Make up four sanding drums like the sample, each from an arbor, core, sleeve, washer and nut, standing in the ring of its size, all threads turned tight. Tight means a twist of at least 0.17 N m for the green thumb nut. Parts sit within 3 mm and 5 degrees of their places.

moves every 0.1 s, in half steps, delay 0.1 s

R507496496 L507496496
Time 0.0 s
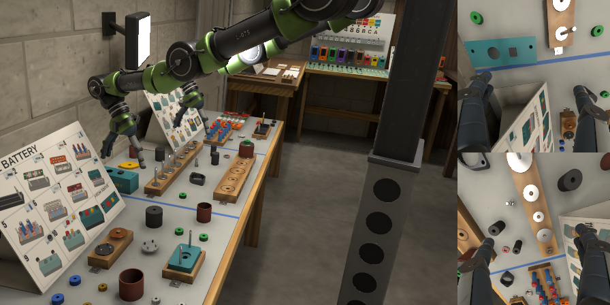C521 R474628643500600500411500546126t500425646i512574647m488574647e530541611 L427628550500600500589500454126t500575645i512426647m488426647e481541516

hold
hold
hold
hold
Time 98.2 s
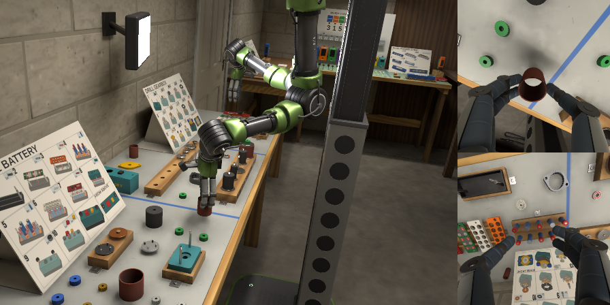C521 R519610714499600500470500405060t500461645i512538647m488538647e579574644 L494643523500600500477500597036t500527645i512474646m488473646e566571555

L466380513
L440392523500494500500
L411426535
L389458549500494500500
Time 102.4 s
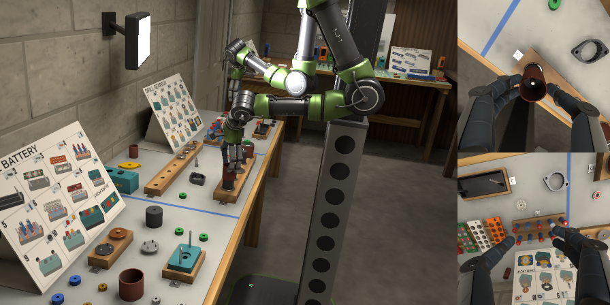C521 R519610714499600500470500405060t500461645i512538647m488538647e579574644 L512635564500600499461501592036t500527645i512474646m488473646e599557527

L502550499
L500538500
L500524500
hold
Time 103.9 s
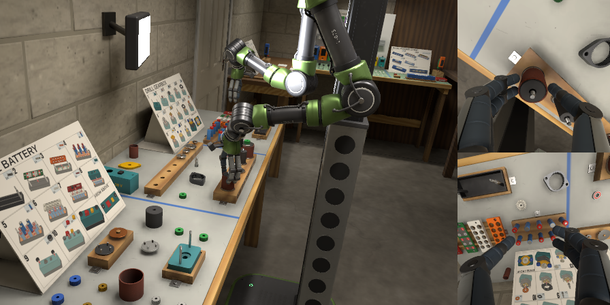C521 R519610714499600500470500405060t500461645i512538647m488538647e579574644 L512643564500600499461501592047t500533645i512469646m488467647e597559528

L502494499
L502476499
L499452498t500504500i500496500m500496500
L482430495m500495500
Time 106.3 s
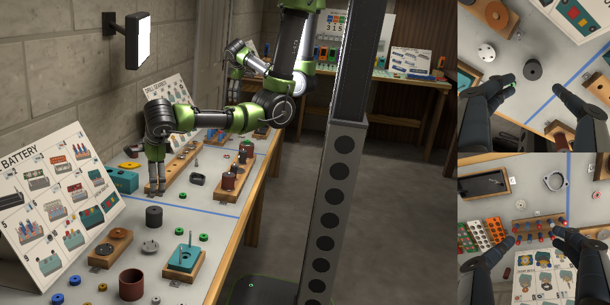C521 R519610714499600500470500405060t500461645i512538647m488538647e579574644 L457631512500600500469500595059t500539645i512463646m488462646e539574536

hold
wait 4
L504498502
hold
hold
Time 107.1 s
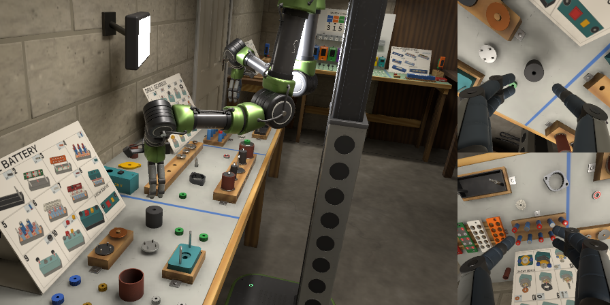C521 R519610714500600500470500405060t500461645i512538647m488538647e579574644 L458631511500600500469500595059t500539645i512463646m488462646e539574536

hold
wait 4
L502526499
L502554499501500502500t500496500i500504500m500504500
L502582499t500495500i500505500m500505500
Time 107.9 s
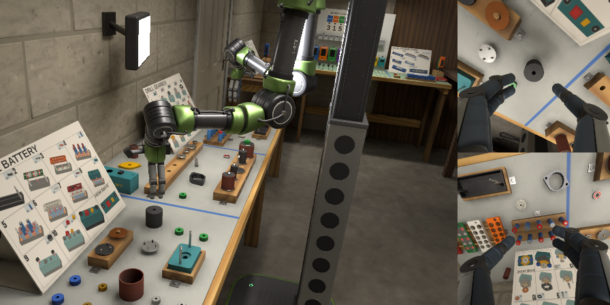C521 R519610714499600500470500405060t500461645i512538647m488538647e579574644 L458633511500600500469500595059t500539645i512463646m488462646e539574536

L503594500t500495500m500505500
L503588500t500495500i500505500m500505500
L503574500500500500500t500495500i500505500m500505500
L503548500t500495500i500505500m500505500
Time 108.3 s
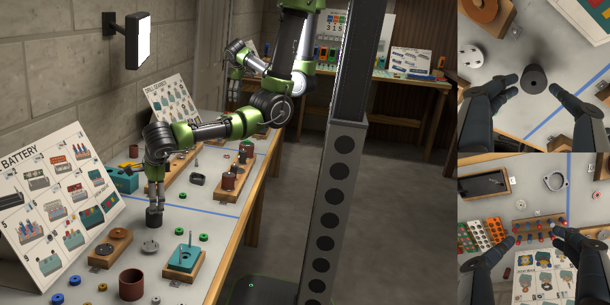C521 R519610714499600500470500405060t500461645i512538647m488538647e579574644 L458646511500600500469500595048t500533645i512468646m488468647e537573536

Lt500500501i500505500m500505500
Lt500498500i500501500m500501500
Lt500492498i500504499m500505499
Lt500486496i500507498m500507498
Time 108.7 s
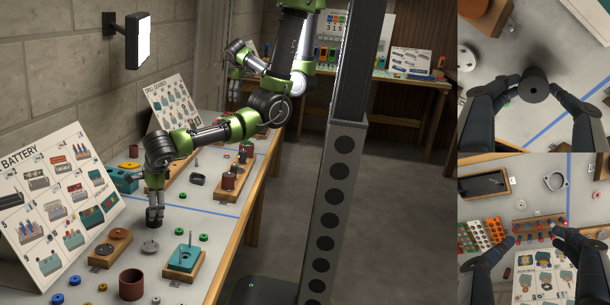C521 R519610714499600500470500405060t500461645i512538647m488538647e579574644 L458651511500600500469500595044t500532646i512471647m488471647e536573535

Lt500486496i500509498m500509498
Lt500486497i500510498m500510498
Lt500487497m500511498
L502496499
L502484499
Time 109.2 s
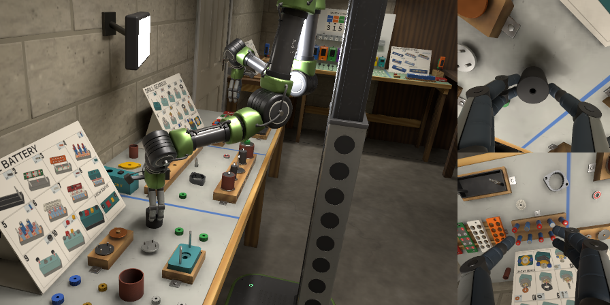C521 R519610714499600500470500405060t500461645i512538647m488538647e579574644 L458651512500600500469500595041t500529645i512471646m488471646e536573535

L502466499
L500440500500502500500
L503414503500504500500
L509388511500506500500
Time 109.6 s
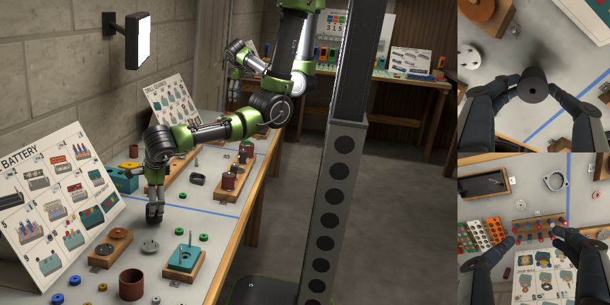C521 R518610714500600500470500405060t500461645i512538647m488538647e579574644 L458646511500600500470500595041t500529645i512471646m488471647e537573535

L521372524
L539380551500506500500
L559400576
L575434602502506499500
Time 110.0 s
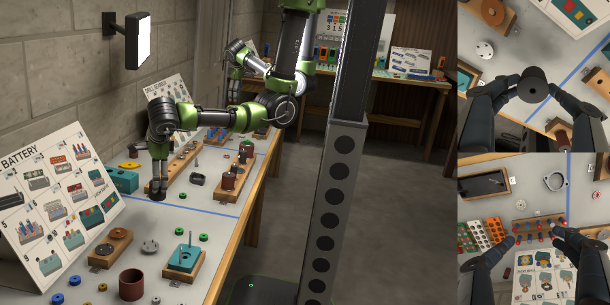C521 R518610714500600500470500405060t500461645i512538647m488538647e579574644 L462626517499600500473500596041t500529645i512471646m488471647e544574539

L587462615502506499500
L591484622502506499500
L593494626500506500500
L593498626
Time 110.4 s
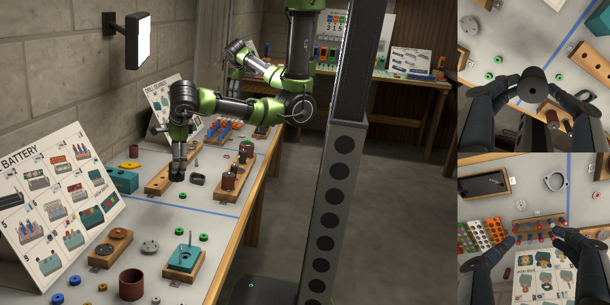C521 R519610714500600500470500405060t500461645i512538647m488538647e579574644 L473622533500600500475500597041t500529645i512471646m488471647e556574544

L593498626501506502500
L595498624503506500500
L595498624503506500500
L595498624503506500500
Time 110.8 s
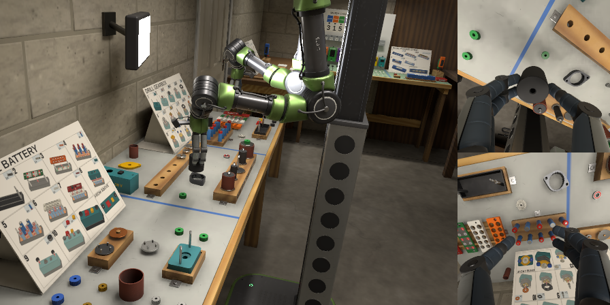C521 R519610714500600500470500405060t500461645i512538647m488538647e579574644 L487622553500600499478501598041t500529645i512471646m488471647e574570544

L593498626
L593498626503506500500
L593500626
L593500626503506500500
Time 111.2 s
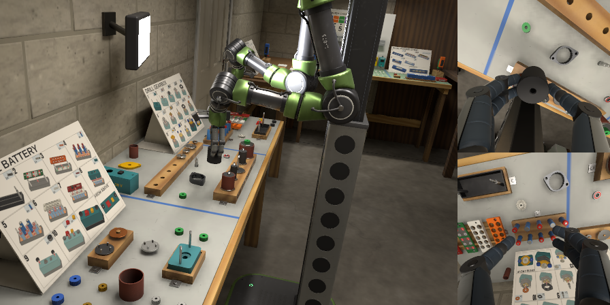C521 R519610714499600500470500405060t500461645i512538647m488538647e579574644 L501621572500600499481501598041t500529645i512471646m488471647e586565531

L593500626503506500500
L591502622503506500500
L584506615503506500500
L568516597
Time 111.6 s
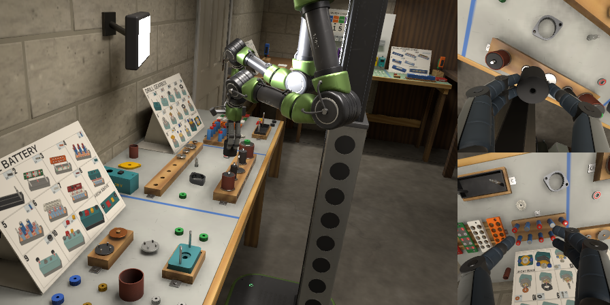C521 R519610714499600500470500405060t500461645i512538647m488538647e579574644 L516622593500600499484501599041t500529645i512471646m488471647e573565509

L553522573503506500500
L535518546
L518512524
hold
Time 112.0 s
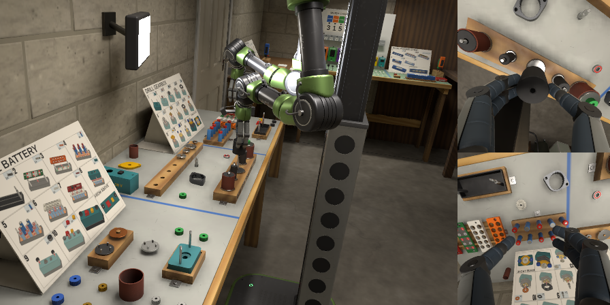C521 R519610714499600500470500405060t500461645i512538647m488538647e579574644 L522625602499600500487500599041t500529645i512471646m488471647e564567508

L504502502502500499500
hold
hold
hold
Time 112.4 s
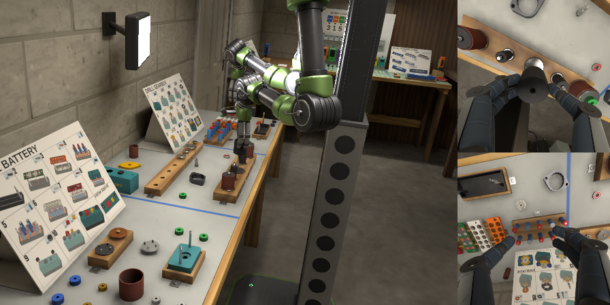C521 R519610714499600500470500405060t500461645i512538647m488538647e579574644 L522625603500600500487500599041t500529645i512471646m488471647e563567508

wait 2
L498502501498500501500
L497504503
L497506503
L498506501498500501500
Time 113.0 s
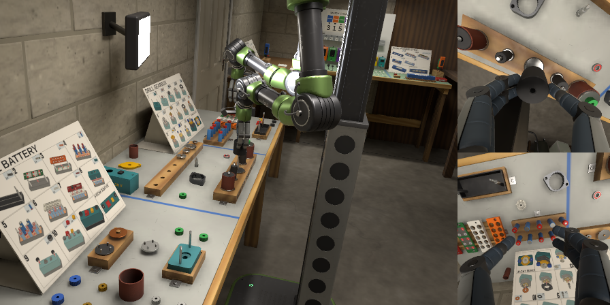C521 R519610714499600500470500405060t500461645i512538647m488538647e579574644 L522625603500600500487500599041t500529645i512471646m488471647e563567509

L498510501
L501516502
L502530499
L502542499
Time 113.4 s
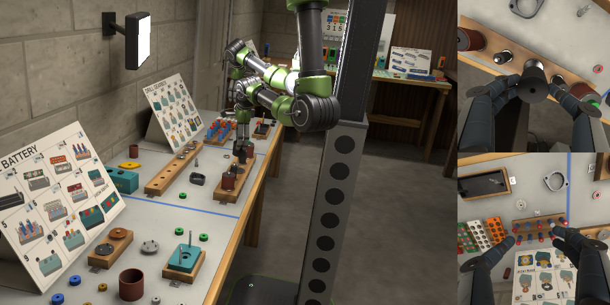C521 R519610714499600500470500405060t500461645i512538647m488538647e579574644 L522627603499600499487501599041t500529645i512471646m488471647e563567509

L502552499
L502556499
L502556499
L502552499
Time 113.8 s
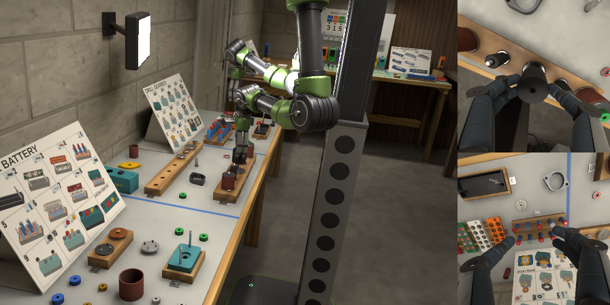C521 R519610714499600500470500405060t500461645i512538647m488538647e579574644 L522635603499600499487501599041t500529645i512471646m488471647e563567510

L502542499
L502530499
L502518499
hold
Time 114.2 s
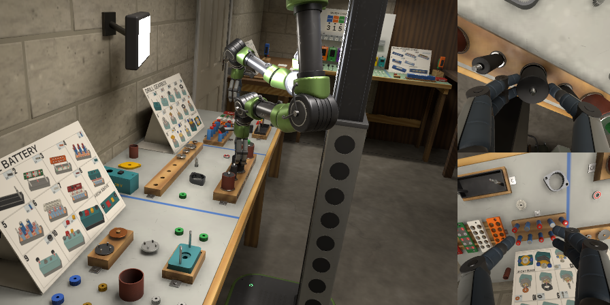C521 R519610714499600500470500405060t500461645i512538647m488538647e579574644 L522642603499600499487501599041t500529645i512471646m488471647e562568511

hold
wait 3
Lt500494499i500505499m500506499
Lt500499500i500501500m500501500
L502498499t500501500i500498500m500498500
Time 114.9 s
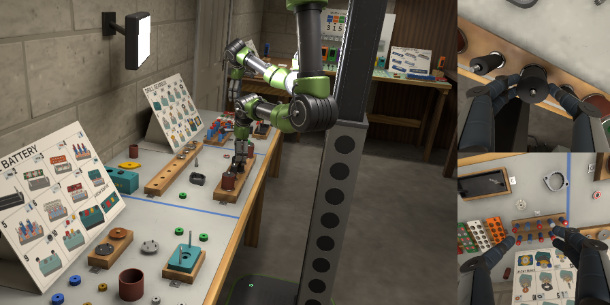C521 R519610714499600500470500405060t500461645i512538647m488538647e579574644 L522642603499600499487501599042t500530645i512471646m488471647e562568511

Lt500502500i500497500m500497500
Lt500503500i500496500m500496500
Lt500505500i500495500m500495500
hold
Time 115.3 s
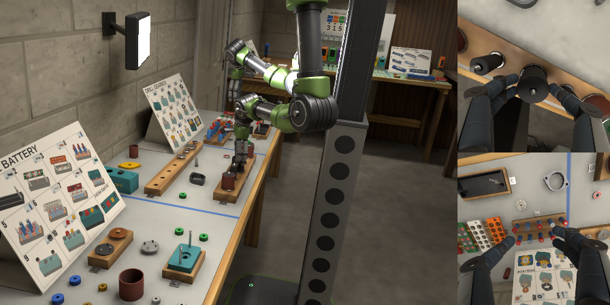C521 R519610714499600500470500405060t500461645i512538647m488538647e579574644 L522642603499600499487501599048t500533645i512468646m488467647e562568511

hold
L502474499m500499500
L499448498500498500500t500504500i500496500m500496500
L478422490500492500500t500506500i500494500m500495500
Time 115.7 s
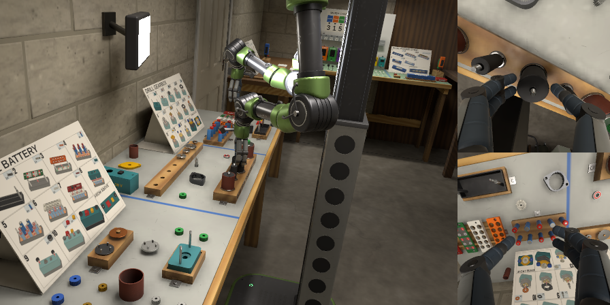C521 R519610714499600500470500405060t500461645i512538647m488538647e579574644 L522640603499600499486501599056t500537645i512464646m488464647e562568510

L453414480500486500500i500495500
L417430466500480500500
L390456453500474500500
L371478440500472500500
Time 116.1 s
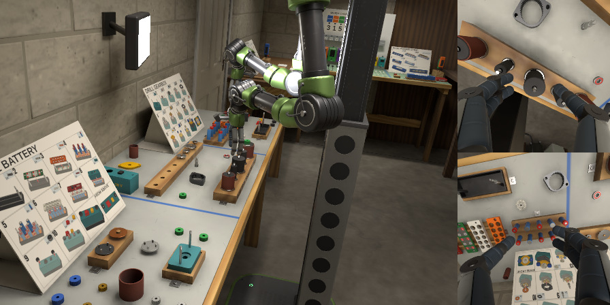C521 R519610714499600500470500405060t500461645i512538647m488538647e579574644 L514629600500600499479500598065t500542645i512459646m488460647e566567511

L364492430498472501500
L365498421498472501500
L368500416498470501500
L373500406498470501500
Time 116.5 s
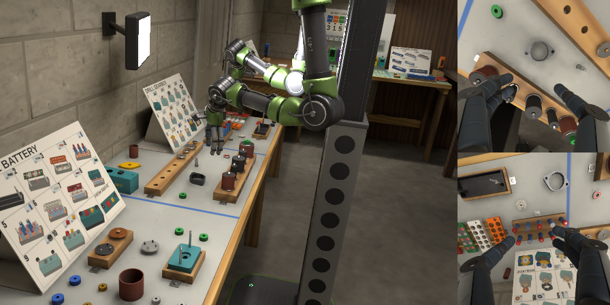C521 R519610714499600500470500405060t500461645i512538647m488538647e579574644 L494628590500600500465500594065t500542645i512459646m488460647e571569523

L378500399498470501500
L386498390498470501500
L393500384498470501500
L402500376498470501500
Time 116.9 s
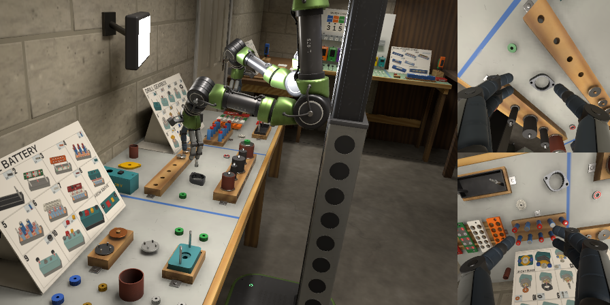C521 R519610714499600500470500405060t500461645i512538647m488538647e579574644 L473627572500600500449500586065t500542645i512459646m488460647e566572536

L411500371498470501500
L419500364498470501500
L429498360498470501500
L436500357498470501500
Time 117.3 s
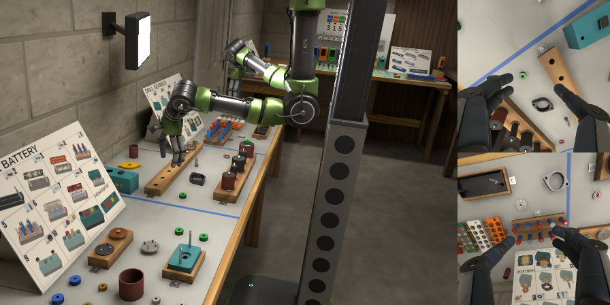C521 R519610714499600500470500405060t500461645i512538647m488538647e579574644 L461628555500600500437500578065t500542645i512459646m488460647e560573540

L443500353497470500500
L451500349497472500500
L457500347497472500500
L467498346497470500500
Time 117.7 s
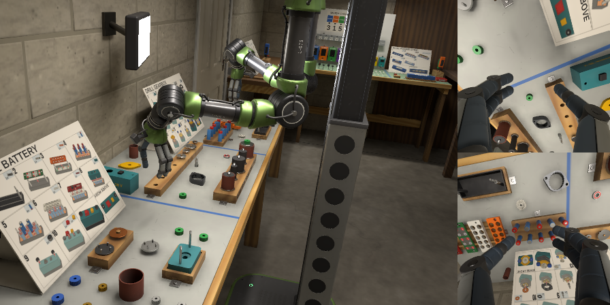C521 R519610714499600500470500405060t500461645i512538647m488538647e579574644 L452628530500600500425500566065t500542645i512459646m488460647e548574541

L475498344498470501500
L484498344498470501500
L491500343500470500500
L498498343499470498500
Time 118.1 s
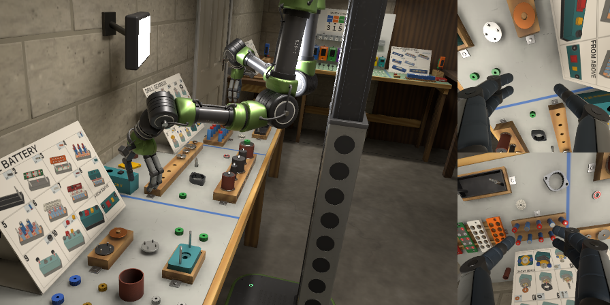C521 R519610714499600500470500405060t500461645i512538647m488538647e579574644 L448628506500600500415500553065t500542645i512459646m488460647e539574537

L505498342499470498500
L511498342497470500500
L515500344497470500500
L521498344498470501500
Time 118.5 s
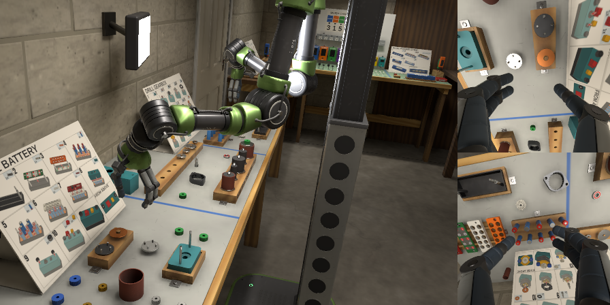C521 R519610714499600500470500405060t500461645i512538647m488538647e579574644 L449628485500600500409500541065t500542645i512459646m488460647e534573531

L523498344498470501500
L526498344498472501500
L528498346499472498500
L529500353499470498500
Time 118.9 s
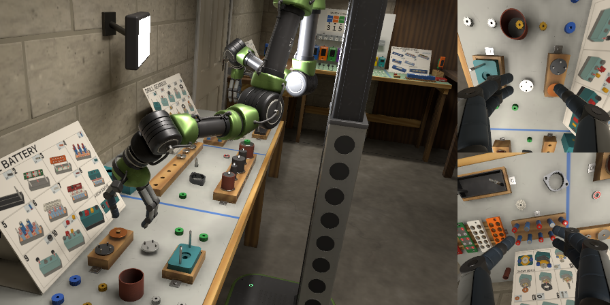C521 R519610714499600500470500405060t500461645i512538647m488538647e579574644 L452628461500600500404500526065t500542645i512459646m488460647e528570521

L528504362499470498500
L523514387498470501500
L519520415498472501500
L513516451498480501500
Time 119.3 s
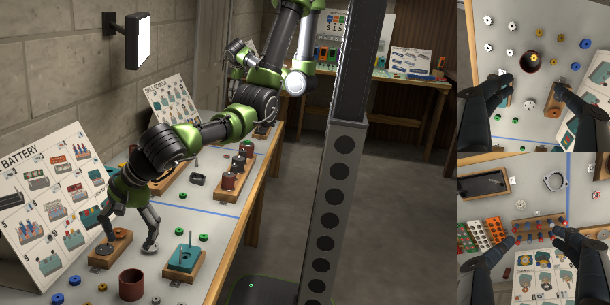C521 R518610714499600500470500405060t500461645i512538647m488538647e579574644 L456629440500600501401500511065t500542645i512459646m488460647e524565509

L509508477
hold
hold
hold
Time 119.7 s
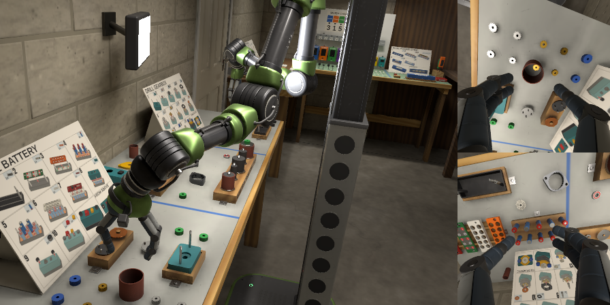C521 R519610714499600500470500405060t500461645i512538647m488538647e579574644 L457631436500600500400500504065t500542645i512459646m488460647e523564506

hold
hold
hold
L501498502
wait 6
L504524505500498500500
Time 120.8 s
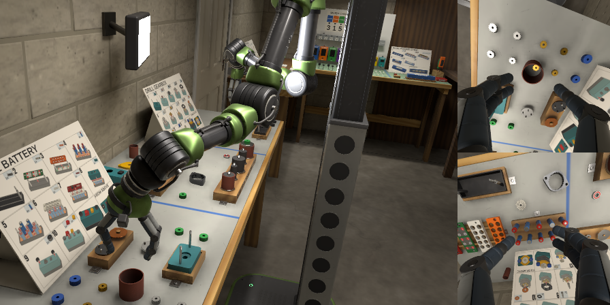C521 R519610714500600500470500405060t500461645i512538647m488538647e579574644 L457631436500600500400500504065t500542645i512459646m488460647e523564506

L505552509t500496500i500504500m500504500
L505580509t500495500i500505500m500505500
L505592506t500495500i500505500m500505500
L505586503t500495500i500505500m500505500
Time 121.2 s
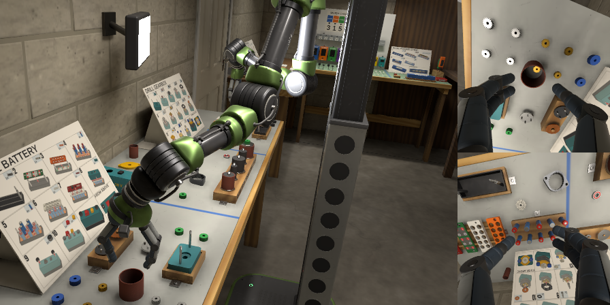C521 R519610714499600500470500405060t500461645i512538647m488538647e579574644 L457639437500600500400500503058t500538645i512463646m488463647e523564505

L504572502t500495500i500505500m500505500
L503546500t500495500i500505500m500505500
Lt500495500i500505500m500505500
Lt500501500i500505500m500501500
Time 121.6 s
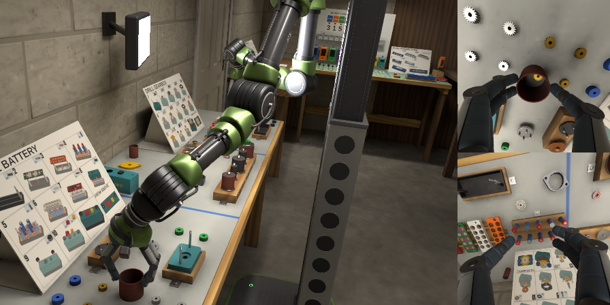C521 R518610714500600500470500405060t500461645i512538647m488538647e579574644 L457650437500600500400500503050t500534645i512468647m488467647e520561502

Lt500497500i500502500m500503500
Lt500492498i500505499m500507498
Lt500486497i500508498m500510498
Lt500486497i500509498m500510498
Lt500486497i500509498m500511498
L503496503
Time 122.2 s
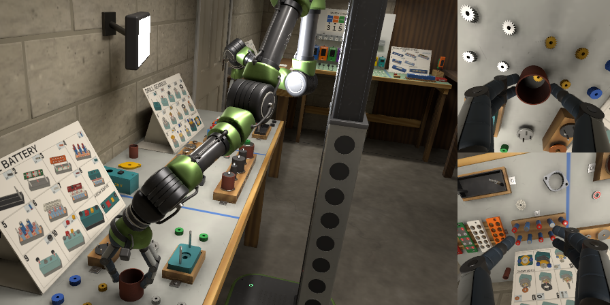C521 R518610714500600500470500405060t500461645i512538647m488538647e579574644 L457651437500600500400500503047t500533645i512470646m488468647e520561502

L503484503
L503466503500504500500
L501440502500510500500
L503418503500518500500
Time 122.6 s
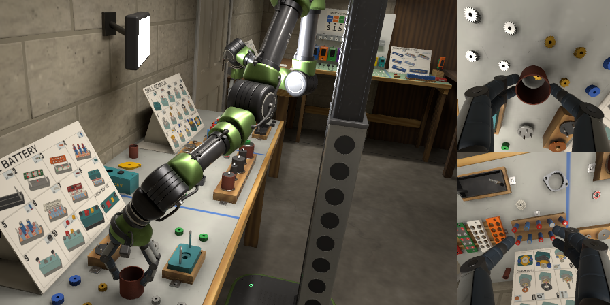C521 R518610714500600500470500405060t500461645i512538647m488538647e579574644 L457648437500600500400500504046t500532645i512470646m488468647e521562502

L501394513500522500500
L498378525500524500500
L492380558500526500500
L487398588502526499500
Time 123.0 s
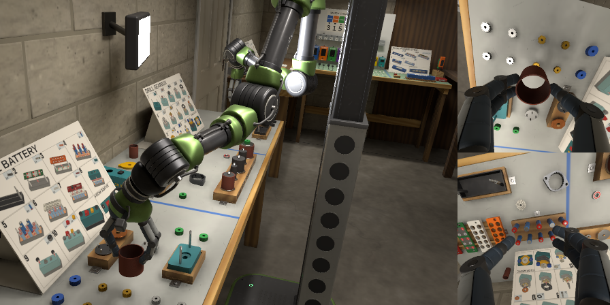C521 R519610714500600500470500405060t500461645i512538647m488538647e579574644 L457633439500600500401500515046t500532645i512470646m488468647e523564506

L483430618502526499500
L478458636502526499500
L477482647502526499500
L477492650500526500500
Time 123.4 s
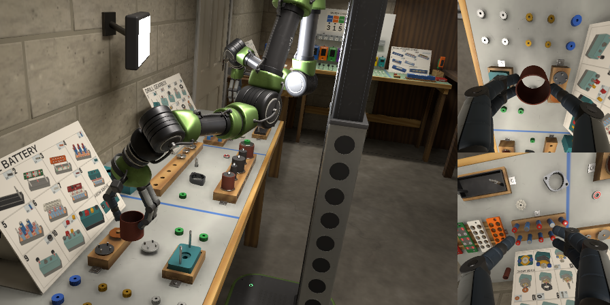C521 R518610714500600500470500405060t500461645i512538647m488538647e579574644 L453622458500600500405500530046t500532645i512470646m488468647e527569518

L480496650501526502500
L483498650501526502500
L485498651503526500500
L490498652502526499500
